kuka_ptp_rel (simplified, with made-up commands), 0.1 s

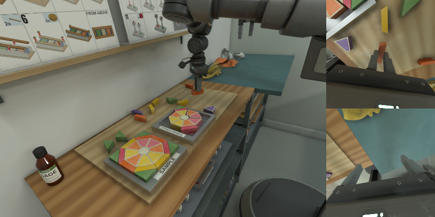R joints 127 27 -121 96 -75 31 154, 546 -253 274, 0 0 -100, 0 -100 0, 110. L joints 103 27 -115 104 -69 7 46, 518 212 90, 0 0 -100, 88 -48 0, 17. Torso joints 730. Base. Camera -9 827 420, 71 -52 -47, -63 -77 -10

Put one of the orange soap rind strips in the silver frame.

L: PTP_REL {A1 0.05, A2 2.55, A3 -0.10, A4 0.53, A5 -0.42, A6 -0.37, A7 1.73}
L: GRIP(13.6)
